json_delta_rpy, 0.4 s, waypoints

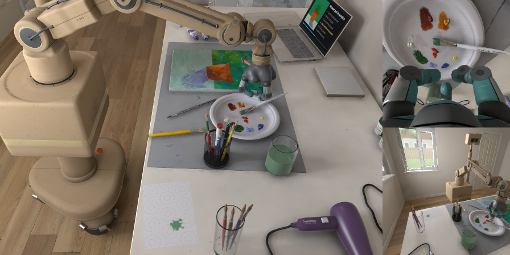R 786 -125 102, 3 -18 -98, 100 -8 5, 24, tips 0 -22 110, 19 11 109, -19 11 109. Camera 560 -1014 788, 0 72 -69, 100 2 1

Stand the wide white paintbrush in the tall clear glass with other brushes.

{"arm": {"position": {"x": 11.5, "y": 40.1, "z": -18.9}, "rotation": {"roll": 12.9, "pitch": -4.6, "yaw": -2.2}, "thumb": {"thumb_x": 0.0, "thumb_y": 0.8, "thumb_z": 0.1}, "index": {"index_x": -0.2, "index_y": -0.3, "index_z": 0.0}, "middle": {"middle_x": -0.4, "middle_y": -0.5, "middle_z": 0.0}}}
